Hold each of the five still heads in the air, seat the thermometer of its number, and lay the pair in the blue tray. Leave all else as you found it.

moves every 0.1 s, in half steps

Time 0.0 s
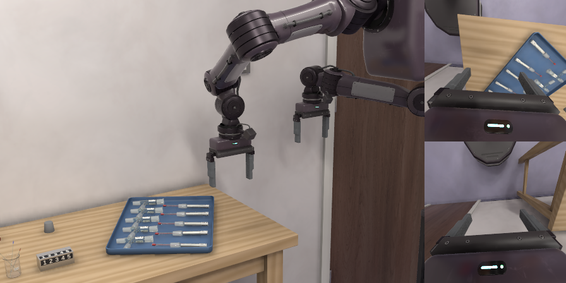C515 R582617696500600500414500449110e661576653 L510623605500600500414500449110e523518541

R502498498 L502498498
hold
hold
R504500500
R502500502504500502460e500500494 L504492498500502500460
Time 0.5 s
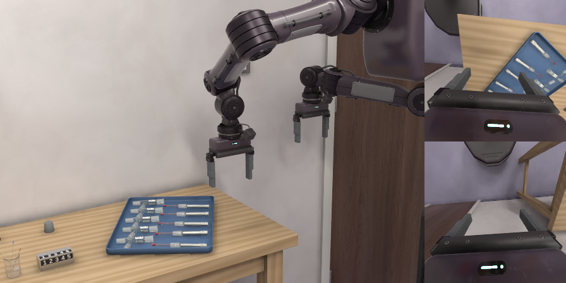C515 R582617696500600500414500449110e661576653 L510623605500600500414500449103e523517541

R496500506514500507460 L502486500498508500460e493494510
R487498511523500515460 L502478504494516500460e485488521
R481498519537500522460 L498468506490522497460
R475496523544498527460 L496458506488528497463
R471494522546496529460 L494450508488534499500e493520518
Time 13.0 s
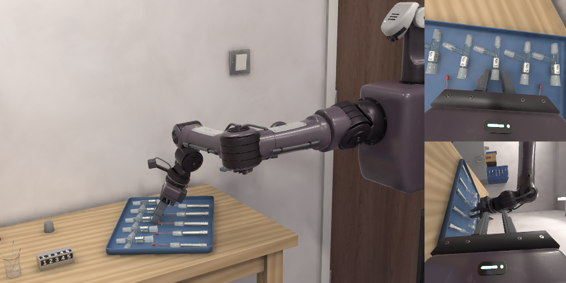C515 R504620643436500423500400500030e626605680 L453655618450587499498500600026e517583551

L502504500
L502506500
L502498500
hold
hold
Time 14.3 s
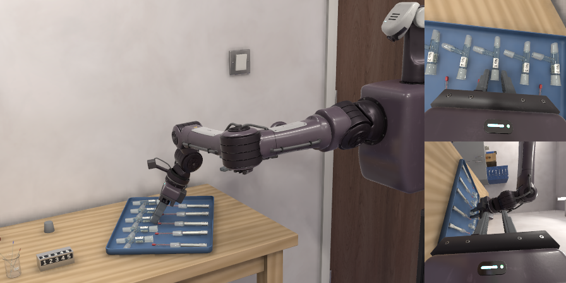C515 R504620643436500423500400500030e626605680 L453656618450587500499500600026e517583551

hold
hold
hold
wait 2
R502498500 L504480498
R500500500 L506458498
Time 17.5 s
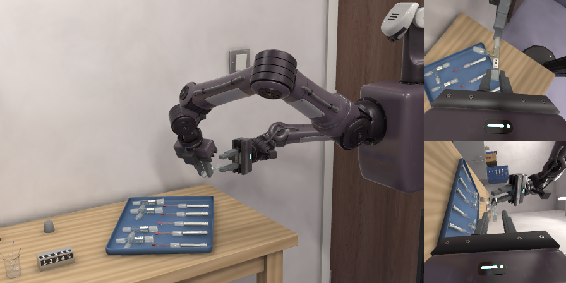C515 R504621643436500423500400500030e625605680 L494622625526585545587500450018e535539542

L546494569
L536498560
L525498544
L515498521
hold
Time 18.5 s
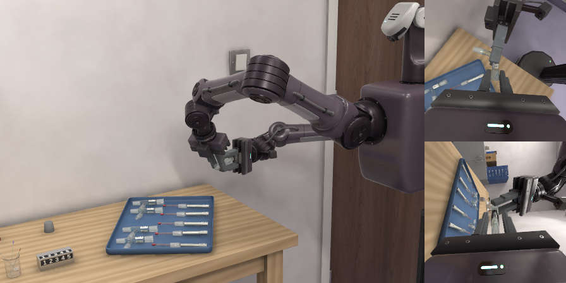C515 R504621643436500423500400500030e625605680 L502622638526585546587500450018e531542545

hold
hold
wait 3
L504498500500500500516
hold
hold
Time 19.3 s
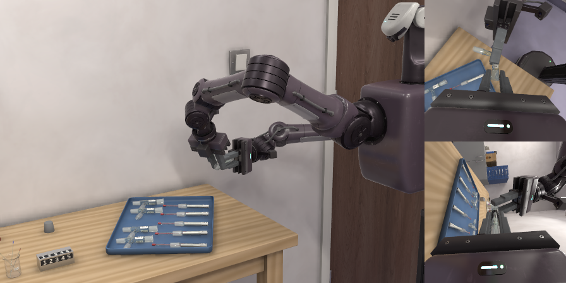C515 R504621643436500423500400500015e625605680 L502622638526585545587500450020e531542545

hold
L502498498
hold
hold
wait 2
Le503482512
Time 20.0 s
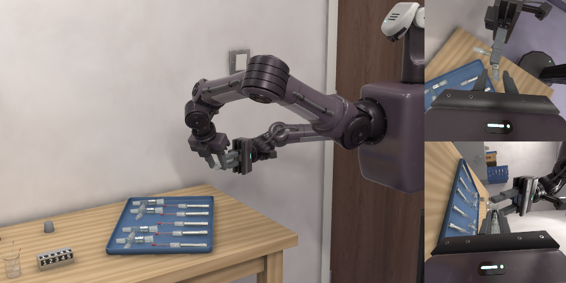C515 R504621643436500423500400500015e625605680 L502622638526585545587500450034e531542545

Le511464521
Le513462523
R508498502 L502496496500500500496e513468523
R515498519 L497484488e513476511
R526498540 L489476479500498502500
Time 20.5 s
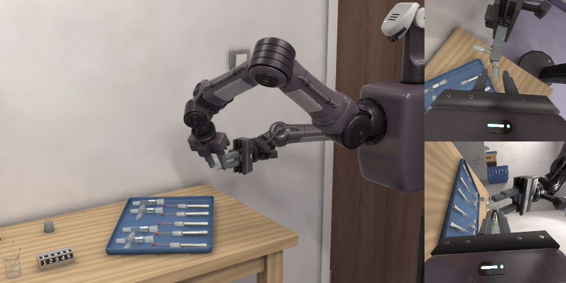C515 R505621645436500423500400500015e626605681 L502621637527585545587500450034e535532549

R538496560 L487486479500492502500
R548496573 L487502483500484500500
R542496567 L489508491500468500500
R531498550 L490510495500454500500
R519498523 L492510496500448500500
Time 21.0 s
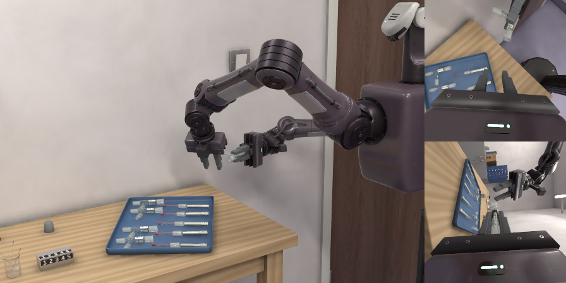C515 R514620662436500423500400500015e634605690 L498621634515585550596500472030e539534543

L490512495498444500500
L490516495498442500500
L490520495500442500500
R504498500 L488524495500444500500
L488526495498442500500
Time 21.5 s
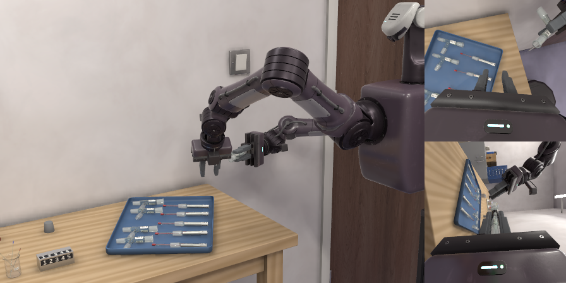C515 R515620663436500423500400500015e634604690 L494626633488586550597499525030e540538537

L488526495498442500500
L490526493500442500500
L490526491500442500500
L490526491498442500500
L490526491498444500500
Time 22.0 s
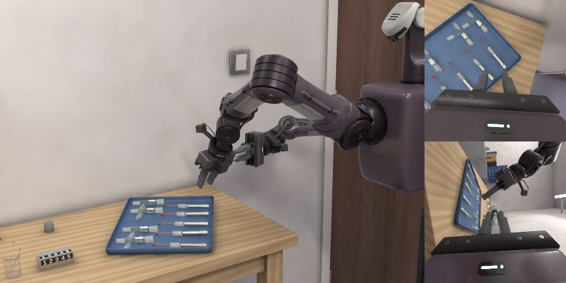C515 R515620663436500423500400500015e634604690 L490634632464586536569499572030e534542541

L490526491500442500500e451528541
L493524490500442502500e451526551
L495526490498442502500e448532559
L495524490498444500500e454528565
L495524490500446498500e466508572
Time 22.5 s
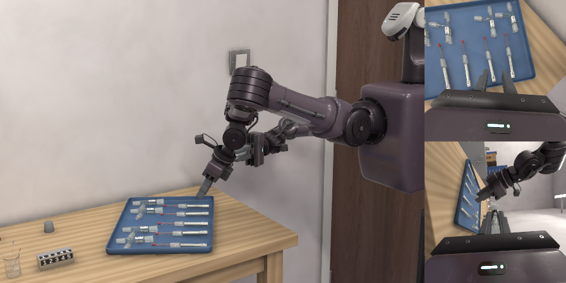C515 R515621663436500423500400500015e634605690 L487641629451586511522500598030e522549555

L496518492500458500500e478492567
L500510494500472500500
L502504496500484500500
hold
L504498498500498500500
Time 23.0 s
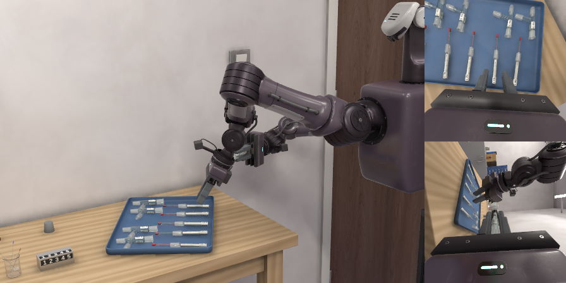C515 R515620663436500423500400500015e634604690 L486645628450587499498500600030e519547565

L502498498
hold
hold
hold
L494512500500500500488
L484528499
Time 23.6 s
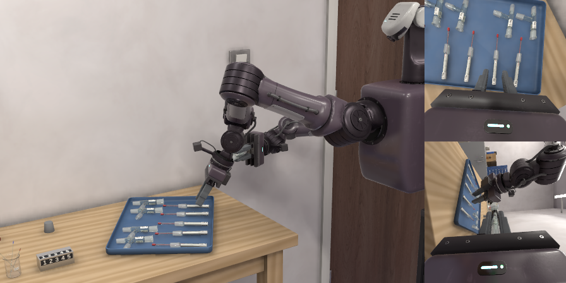C515 R515620663436500423500400500015e634604690 L485647628450587499497500600030e518547566

L478538499
L478540497
L484532497
L492518498
L500506500
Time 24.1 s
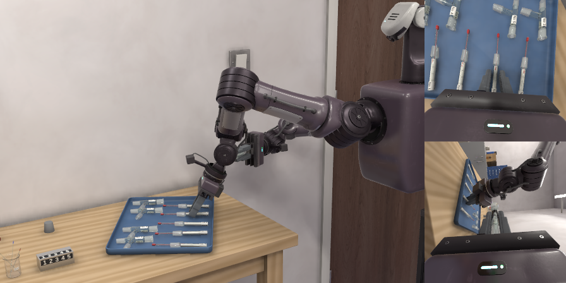C515 R515620663436500423500400500015e634604690 L480656628450587498497500600018e516551569

L502500500
hold
L502500500500500500482
hold
hold
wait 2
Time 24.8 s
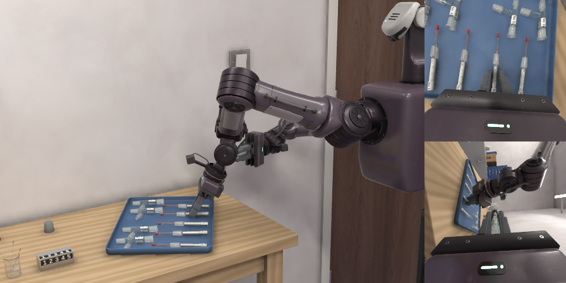C515 R515620663436500423500400500015e634604690 L480656628450587499497500600011e516551569

hold
hold
hold
L502478496
L502454494
L501444488500504502500
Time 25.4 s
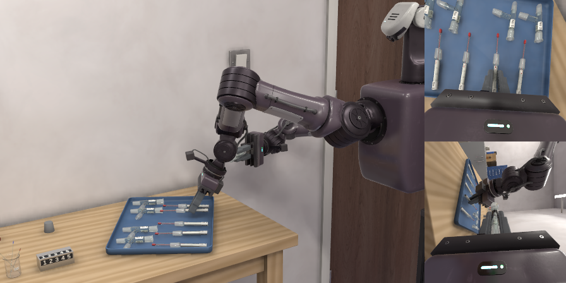C515 R515621663436500423500400500015e634604690 L480651628450587499497500600010e517550567

R504496494 L501450482500510500500
R493498478 L501464484500526500500
R481498457 L502478492498542500500e522510437
R470498438 L502484492498550500500e535474450
R466498430 L503480488500552500500e547454457
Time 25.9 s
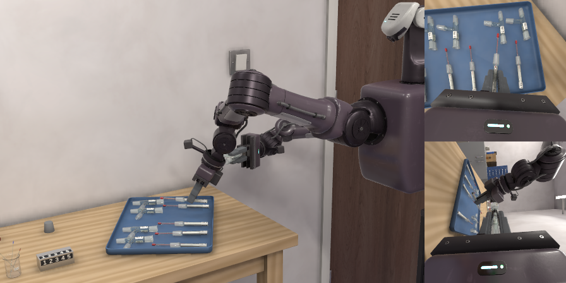C515 R510620655436500423500400500015e630605686 L480643625452587512526501597010e524549550

R470498434 L505476484500556500500e555448457
R477498449 L505476480500560500500
R488498469 L505474480500560500500
R497498488 L505474480500560500500
L505474478500560500500
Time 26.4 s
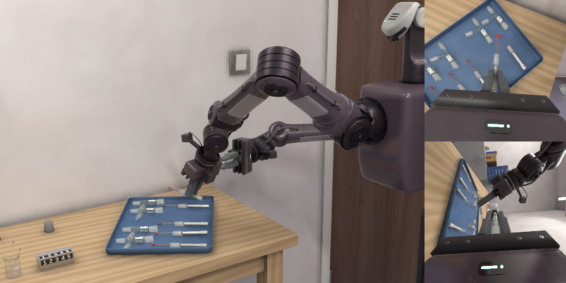C515 R504621643436500423500400500015e625604679 L480637620466587535573501569010e539536540

L505474478500560500500
L505474476500560500500
R504498498 L508474474498560500500
L507474476498560498500
L508476474498562498500
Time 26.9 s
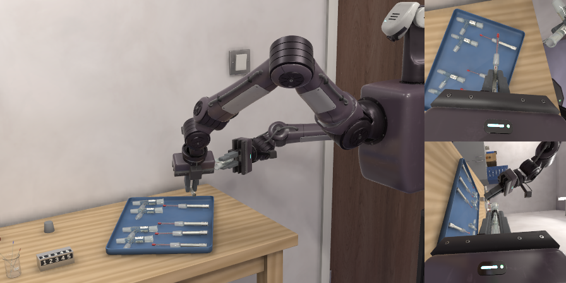C515 R504621643436500423500400500015e625604679 L481630614490587548598501518010e544532539

L510478475500560500500
L509478477500560500500
L509480481500558500500
L509484487500556500500
L511484491498544500500
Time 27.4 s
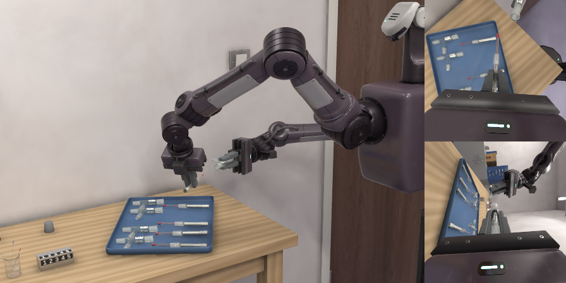C515 R504621643436500423500400500015e625604679 L483625608517588545593501463010e541528548

L512480493498528500500
L516478505500514500500
R506496496 L519482517
L515490517
L508494508500500500500
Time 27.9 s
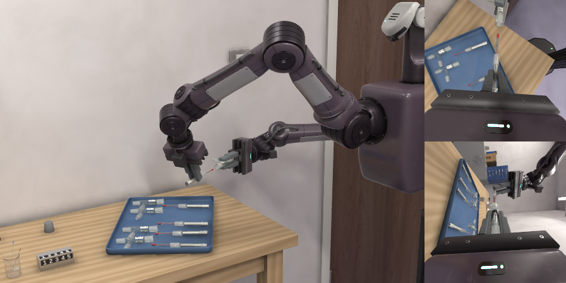C515 R504620643436500423500400500015e625604679 L486621610523588542587500451010e542525551

L504498502
L504498500
hold
hold
hold
L511498515
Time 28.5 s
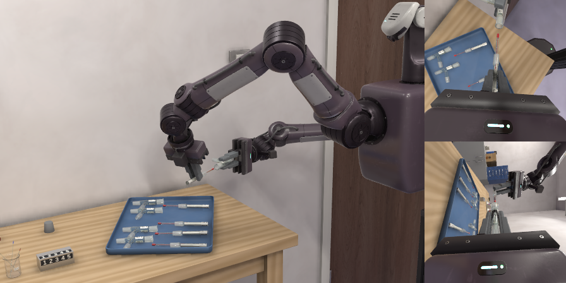C515 R504620643436500423500400500015e625604679 L486621611524588542587500451010e542525551

L522498531
L528498540
L528498542
L526498542
L522498535
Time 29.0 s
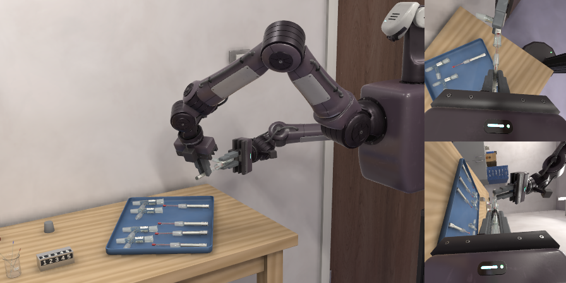C515 R504621643436500423500400500015e625604679 L493621622524588541587500450010e542525552

L515498519
L508498504
hold
hold
L504498502
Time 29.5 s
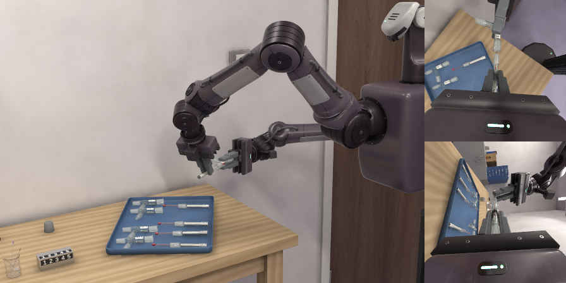C515 R504621643436500423500400500015e625604679 L494621623524588542587500451010e541525552

L506498504
L508498506e490510497
L510498507e488514493
L510496509e490512497
L508496508
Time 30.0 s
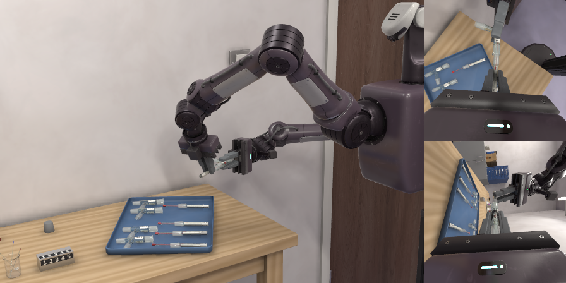C515 R504621643436500423500400500015e625605679 L495621626524588542587500451010e540526551

L508498508
L510498509
L510498509
L510498509
L509498511
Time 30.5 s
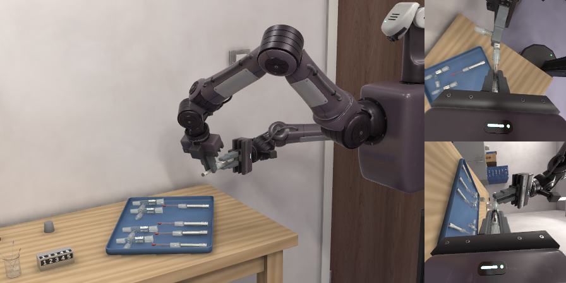C515 R504620643436500423500400500015e625605679 L497621628523588542587500451010e540527551

L510498509
L510498509
L510498509
L509498511
L511498511
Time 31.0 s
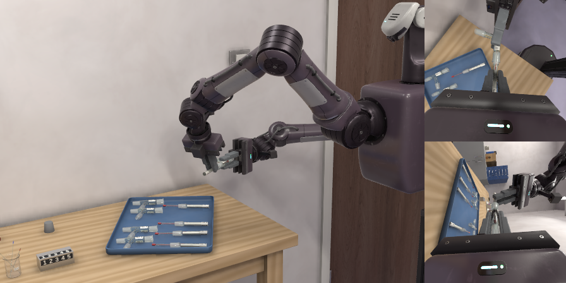C515 R504621644436500423500400500015e625605680 L498621630523588541587500451010e540527552

hold
hold
hold
L504496498
L502496496
hold
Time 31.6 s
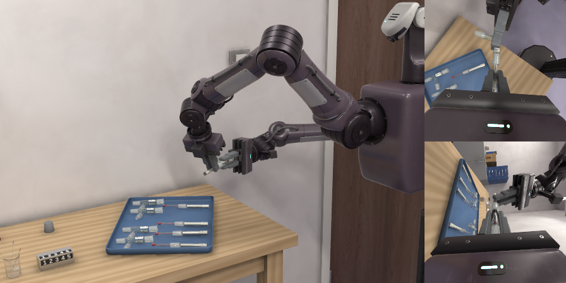C515 R504620643436500423500400500015e625605679 L498621630523588542587500451010e540527551

hold
hold
R504498498500500500515
hold
hold
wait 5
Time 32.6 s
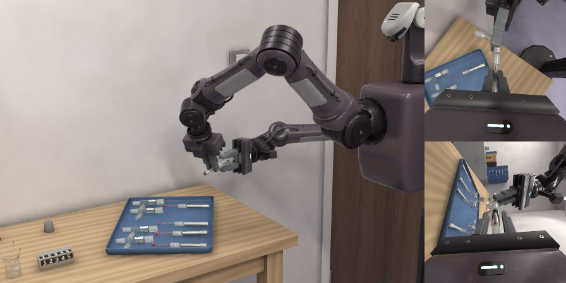C515 R504621643436500423500400500030e625605679 L498621630524588542587500450010e540527551

hold
hold
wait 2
R515498519 L493498482
R528498542 L482498461
R540498565e530498540 L471500446
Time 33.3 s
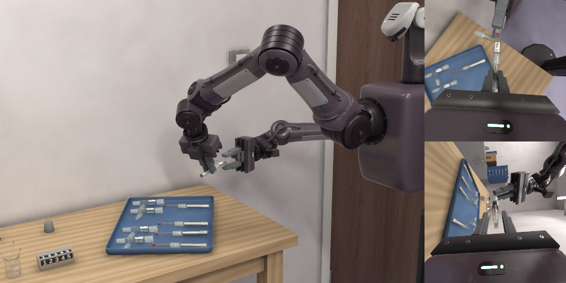C515 R507620649436500423500400500030e627605682 L495621625524588542587500450010e540527551

R546496573 L465504442
R542496567 L469508456500492500500
R531498548 L473512476500480500500
R519498523 L479512491498464500500
R510498507 L480510497498452500500
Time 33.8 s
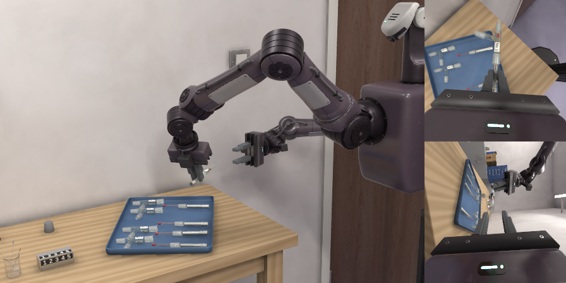C515 R515620663436500423500400500030e634604690 L486624617515588545595499469010e540529547

L480512499500446500500
L480516503500444500500
L478518505498442500500
L476518505498442502500
L476520505500444502500
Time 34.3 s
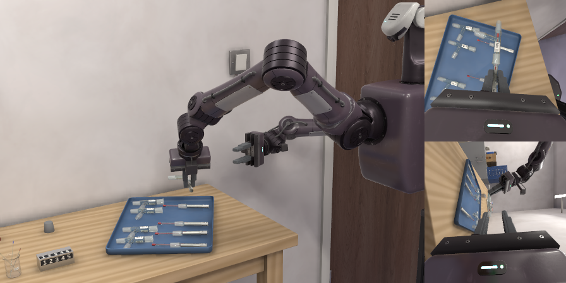C515 R515621663436500423500400500030e634604691 L479629618490588546597499523010e541534540

L476520503500444500500
L476520501500444500500
L476518501500444500500
L478518503498444500500
L478520501498442500500
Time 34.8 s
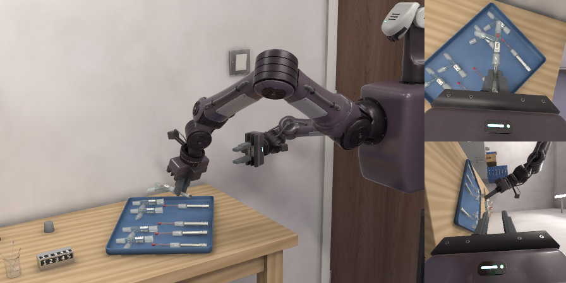C515 R515620663436500423500400500030e634604691 L472635619469589534572499569010e536539541

L478520499500442500500
L478518499500444500500
L480518499498444500500
L484516497498444502500
L488514497500446502500
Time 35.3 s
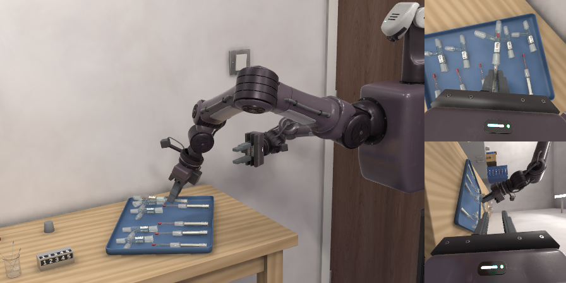C515 R515621663436500423500400500030e634604691 L466641619456589512526500597010e526548547

L492512496500450500500
L492518496500460500500
L492526498500474500500
L492538500500488500500
L494548502
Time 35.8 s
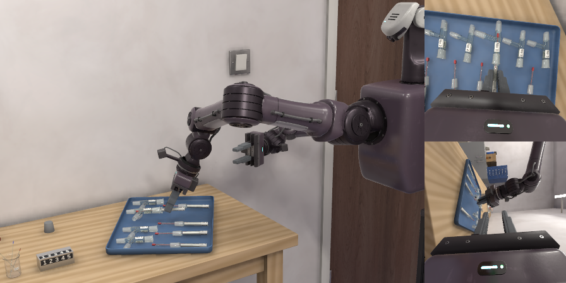C515 R515620663436500423500400500030e635604691 L463649619455589500499500600010e518558554

L498538500500500502500
L502522498
L504508498
L504500498500500500514
hold
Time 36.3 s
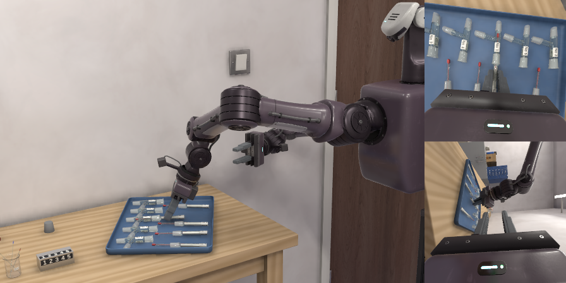C515 R515620663436500423500400500030e635604691 L462654619454589500499500600010e517560556

hold
hold
hold
hold
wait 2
L502478496
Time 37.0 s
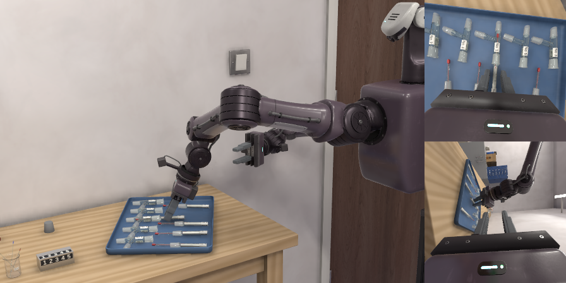C515 R515621663436500423500400500030e635604691 L462654619455589500499500600024e517560556

L503458490500500500506e509484490
L502452468500500502500e517474479
L499460444e528462468
L495474422500498504500e538450464
L494490403500498504500e544444467
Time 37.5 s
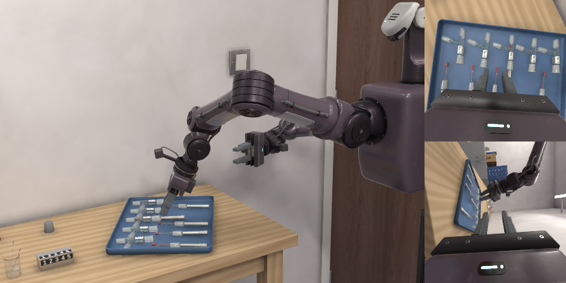C515 R515620663436500423500400500030e635604691 L461645606452588500499500600030e524550549

L494498397500498504500
L496496402500498504500
L497496420
L497496444500498502500
L500498470
